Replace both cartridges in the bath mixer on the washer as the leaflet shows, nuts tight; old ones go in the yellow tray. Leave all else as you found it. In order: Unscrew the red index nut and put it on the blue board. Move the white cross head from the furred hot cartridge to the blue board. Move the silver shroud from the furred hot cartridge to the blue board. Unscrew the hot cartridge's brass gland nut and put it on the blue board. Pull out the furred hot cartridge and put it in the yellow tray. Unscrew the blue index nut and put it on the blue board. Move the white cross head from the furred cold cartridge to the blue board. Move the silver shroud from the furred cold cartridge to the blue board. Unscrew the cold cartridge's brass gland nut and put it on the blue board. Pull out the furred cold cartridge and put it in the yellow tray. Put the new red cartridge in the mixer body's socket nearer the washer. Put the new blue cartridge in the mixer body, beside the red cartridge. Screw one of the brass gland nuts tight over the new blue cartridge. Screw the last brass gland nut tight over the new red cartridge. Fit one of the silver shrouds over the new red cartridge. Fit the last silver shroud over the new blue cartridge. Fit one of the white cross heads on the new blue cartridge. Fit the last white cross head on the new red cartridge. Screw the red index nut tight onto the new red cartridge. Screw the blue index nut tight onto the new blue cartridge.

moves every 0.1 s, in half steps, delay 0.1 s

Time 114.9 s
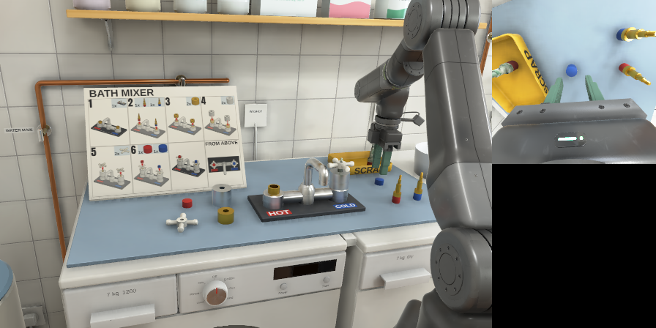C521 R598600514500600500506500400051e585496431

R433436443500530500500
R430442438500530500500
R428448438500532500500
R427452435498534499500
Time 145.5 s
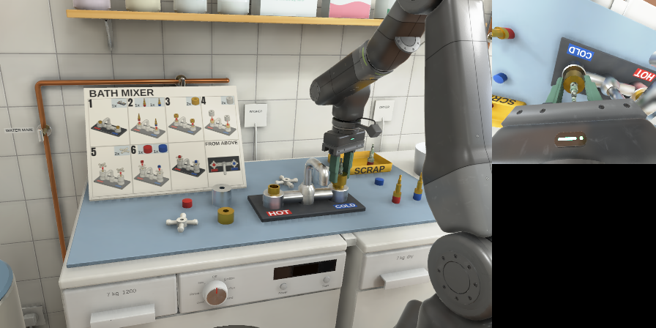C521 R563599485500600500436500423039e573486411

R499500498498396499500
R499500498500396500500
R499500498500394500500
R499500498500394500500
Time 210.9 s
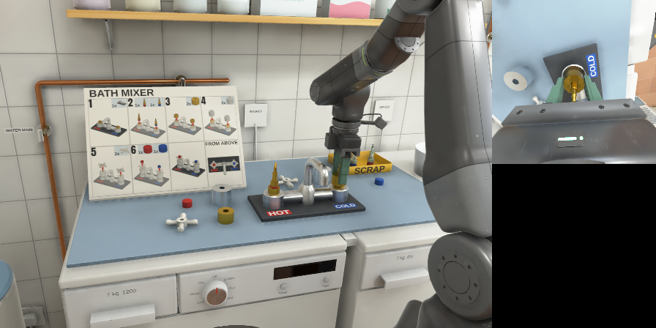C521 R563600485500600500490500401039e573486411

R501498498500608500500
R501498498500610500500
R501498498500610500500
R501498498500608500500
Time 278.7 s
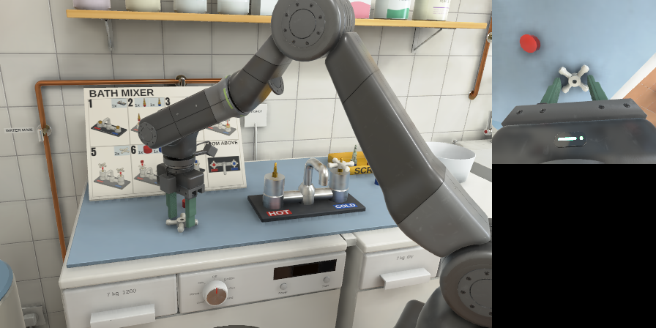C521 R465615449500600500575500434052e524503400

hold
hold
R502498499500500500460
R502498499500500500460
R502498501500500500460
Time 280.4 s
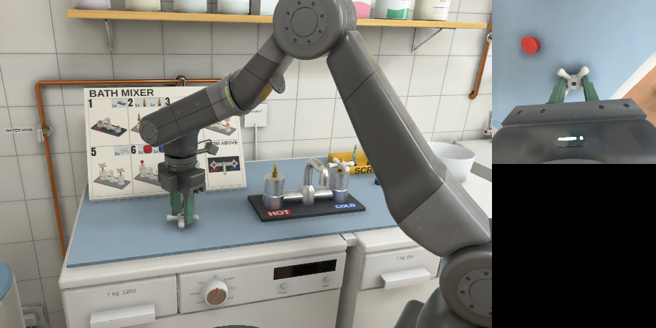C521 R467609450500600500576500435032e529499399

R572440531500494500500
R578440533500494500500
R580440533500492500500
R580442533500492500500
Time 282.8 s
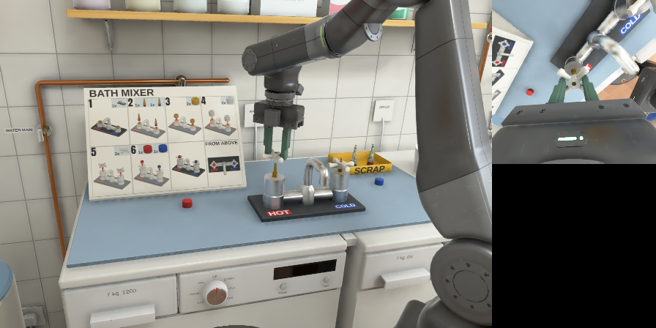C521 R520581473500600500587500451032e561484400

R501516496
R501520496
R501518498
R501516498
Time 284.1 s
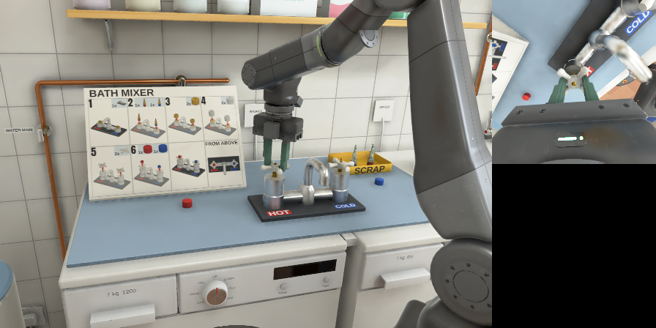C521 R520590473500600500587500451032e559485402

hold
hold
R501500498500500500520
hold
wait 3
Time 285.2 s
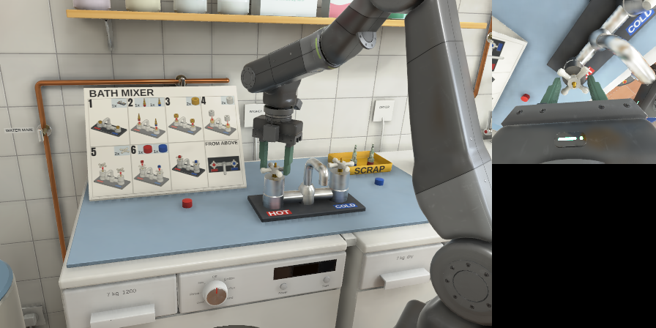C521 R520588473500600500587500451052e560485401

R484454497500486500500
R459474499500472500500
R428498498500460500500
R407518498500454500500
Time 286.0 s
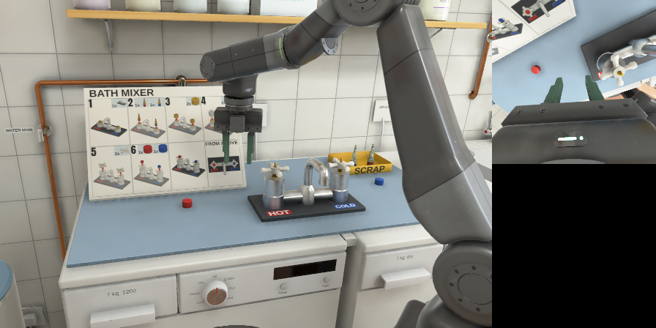C521 R491588473501600500600499505044e542494406

R409550499500444500500
R415554498502446501500
R427554500501448502500
R446548501499454502500
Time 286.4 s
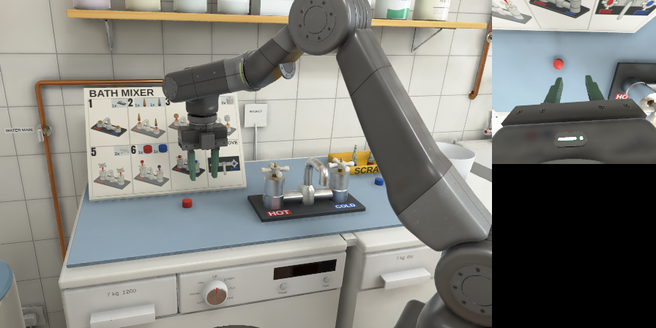C521 R472599473501600500589499546044e528505411

R467542499499460502500
R485528500499470502500
R496510499
hold
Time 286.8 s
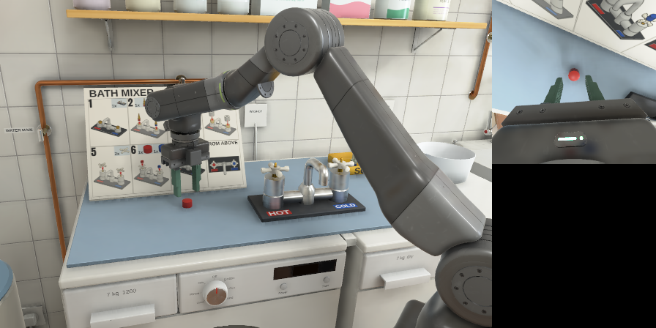C521 R465607473500600500573500568044e523510413

hold
hold
R502516499
R502534499
R502536499
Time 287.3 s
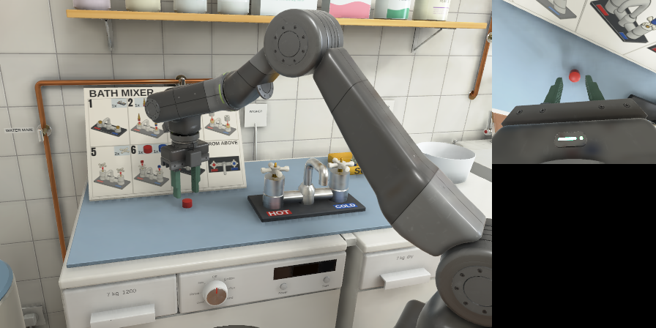C521 R465610473500600500573500568044e523511413

R502526499
R502514499
hold
hold
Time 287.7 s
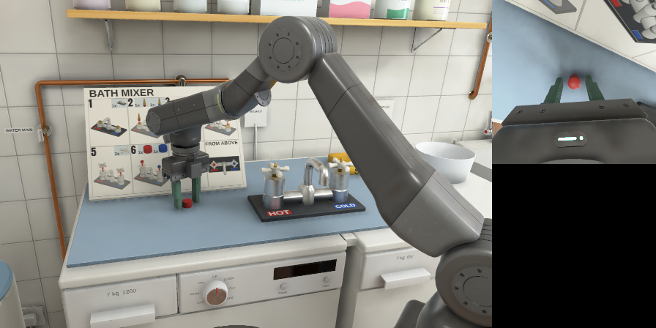C521 R465615473500600500573500568044e522513414

R502498501502498501460
R500498500502498501460
R501498498500500500460
hold
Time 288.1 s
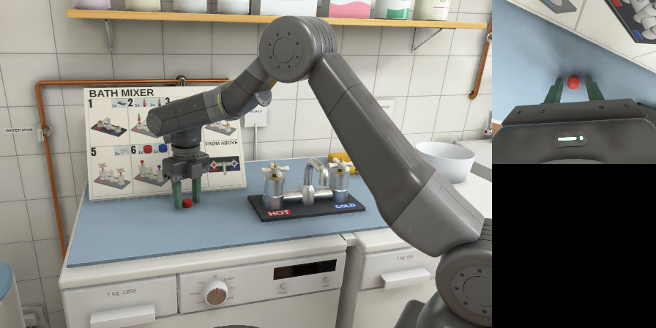C521 R465615473500600500573500568034e522512414

R502498499500500500475
hold
hold
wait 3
R502476499500502500500
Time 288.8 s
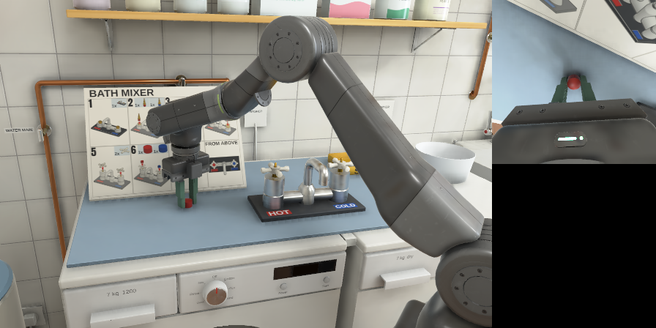C521 R465615473500600500573500568025e522512414

R509454498
R532440499500504500500
R554438499500506500500
R571438500500508500500
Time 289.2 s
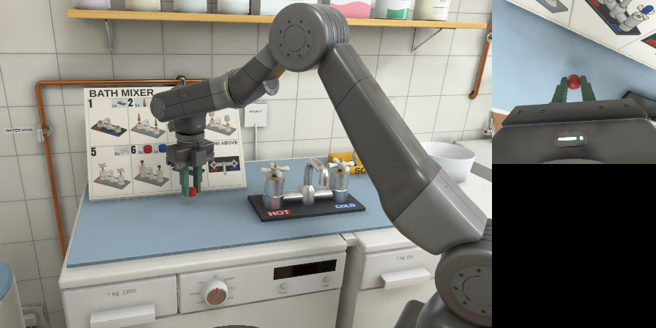C521 R472603473500600500575500566025e529505411

R578444497500510500500
R580448498500510500500
R582450499499510498500
R584452499499512498500
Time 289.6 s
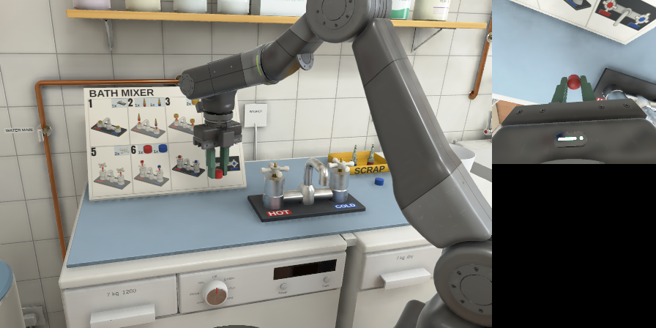C521 R489591473500600500580500560025e542494407

R584454499500512500500
R586458498500510500500
R586462498501510498500
R578470497501510498500
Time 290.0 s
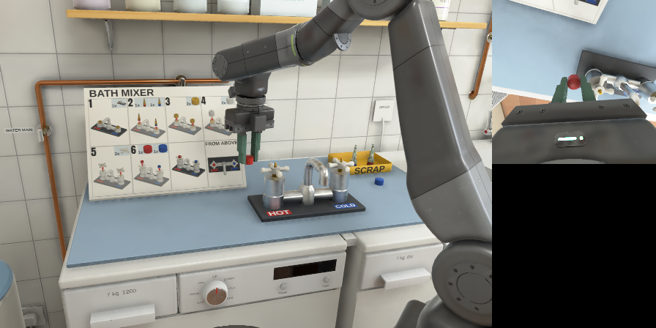C521 R508582473500600500585500553025e555487402

R568480497500508500500
R552494498500508500500
R535504500500506500500
R517504499
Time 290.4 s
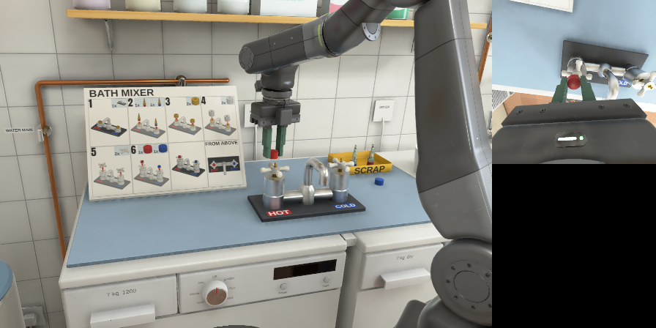C521 R520581473499600500588500548025e561484399

R505500497501502498500
hold
R499500498500500500500
R500500500
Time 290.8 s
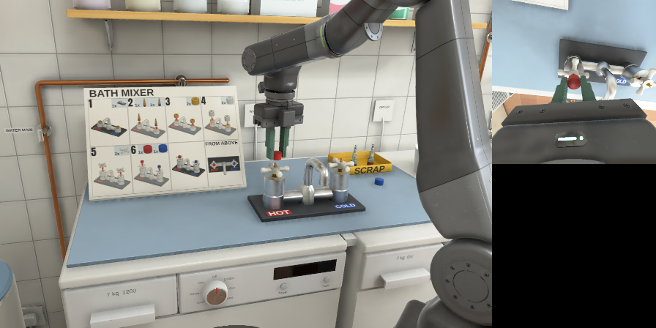C521 R520581473500600500588500547025e561484399

R500504500
R501510498
R501514498
R502514499
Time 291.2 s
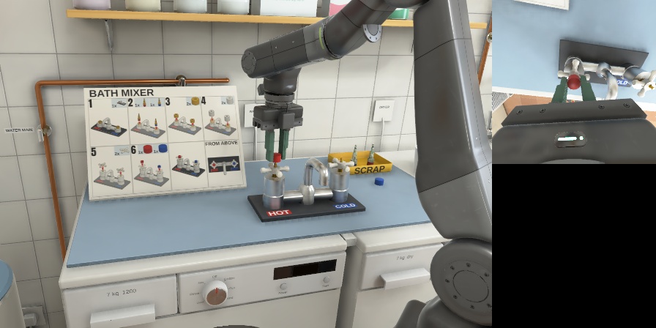C521 R520583473500600500588500547025e560484400

R502514499
R501514498
R501508498
hold
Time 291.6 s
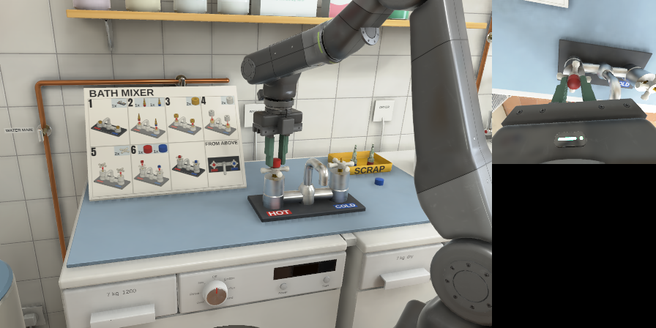C521 R520586473500600500588500547025e560485401

hold
R500502500500546500500
R500502500500592500500
R500502500499608502500
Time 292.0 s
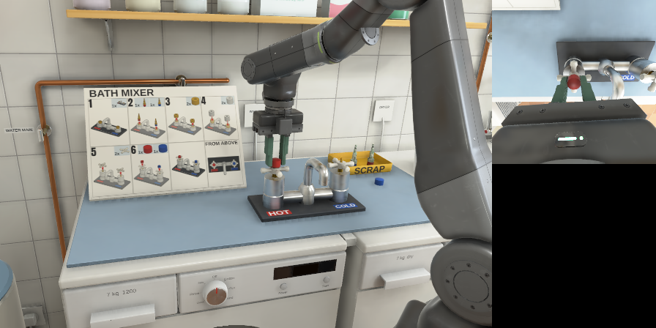C521 R520586473500600500599500515025e560485401

R500502500500610500500
R500502500500610500500
R500502500502610501500
R500500500500610500500
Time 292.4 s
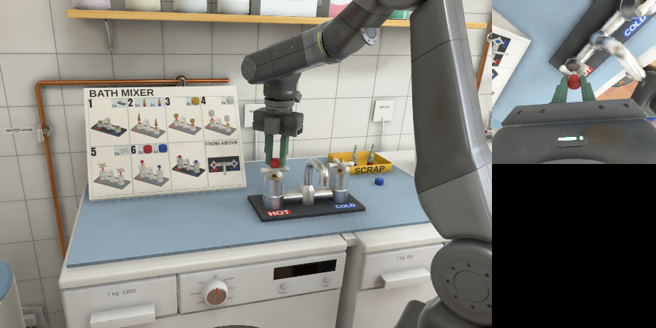C521 R520586473500600500577500437025e560485401

R500500500500610500500
R500500500502610501500
R500500500502610501500
R500500500500610500500
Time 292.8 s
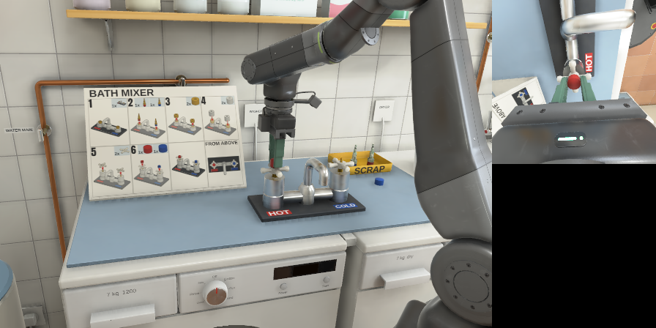C521 R520586473500600500504500400025e560485401

R500500500500610500500
R500500500502610501500
R500500500502608501500
R500500500500608500500
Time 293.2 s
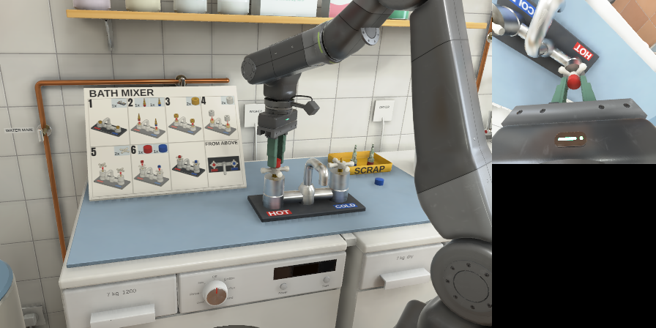C521 R520586473500600500428500430025e560485401

R500500500500610500500
R502500501502610501500
R502500501502608501500
R502500501500608500500
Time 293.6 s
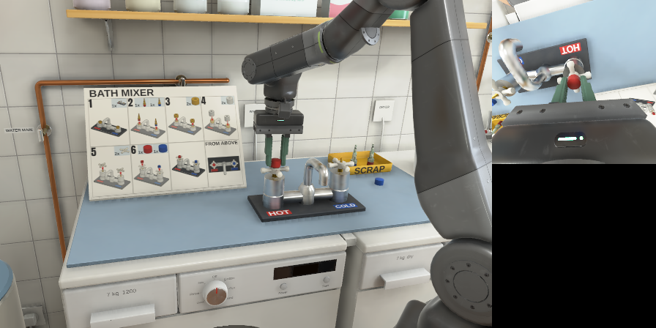C521 R520586473500600500400500507025e560485401

R502500501500608500500
R502500501500608500500
R502500501500610500500
R502500501500610500500
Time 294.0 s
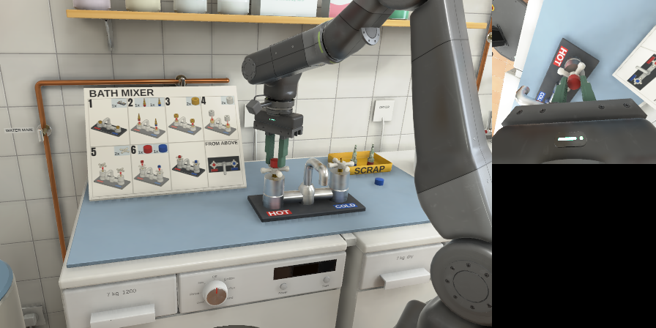C521 R520586473499600500438500579025e560485401

R502500501500608500500
R502500501500608500500
R502500501500610500500
R502500501500610500500
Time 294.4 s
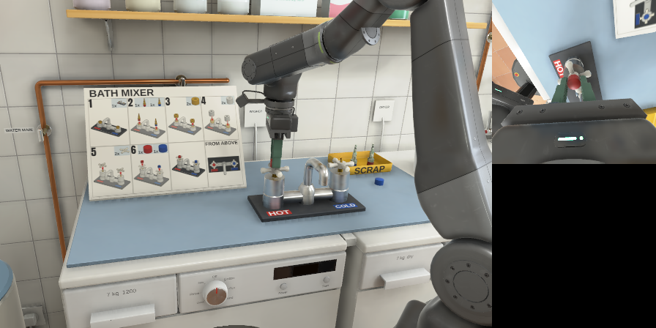C521 R520586473500600500517500599025e560485401

R502500501500600500500
R502500501500562500500
hold
hold
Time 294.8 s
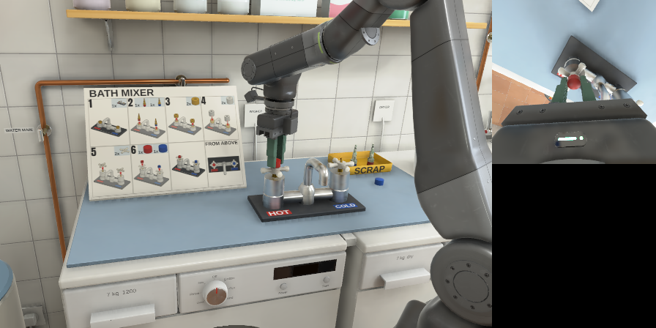C521 R520586473500600501561500579025e560485401

R502500501500500500500
hold
R502500501500500500511
hold
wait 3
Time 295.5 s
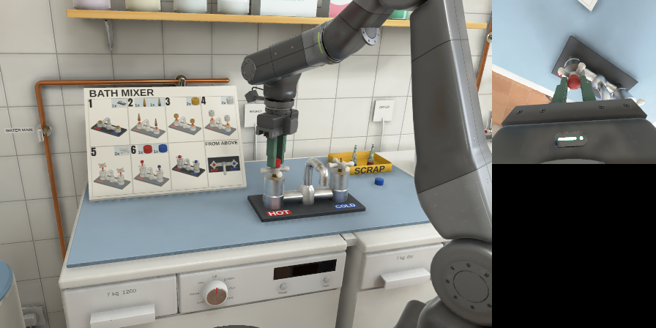C521 R520586473500600500562500579034e560485401

R501498498
R501498496500492500500
R501498496500454500500
R501498498500414500500
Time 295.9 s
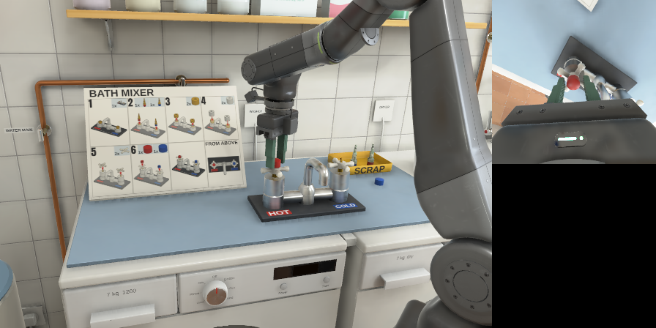C521 R520586473500600500556500583036e560485401

R501498498500396500500
R501498498500394500500
R501498498500394500500
R502498499500394500500
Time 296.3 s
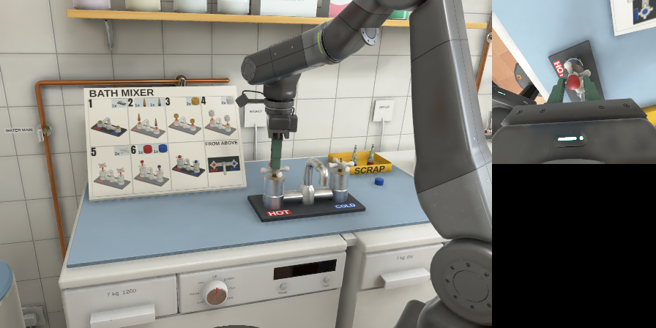C521 R520586473500600500481500598036e560485401

R502500499500396500500
R501500498500396500500
R501498498500394500500
R501498498500394500500
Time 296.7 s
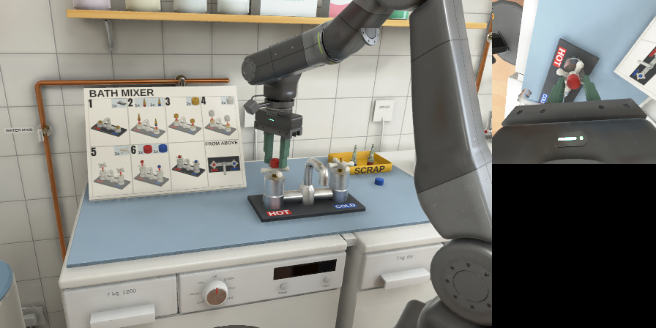C521 R520586473500600500416500554036e560485401

R501498496500394500500
R501498496500394500500
R502498499500394500500
R502498499500394500500
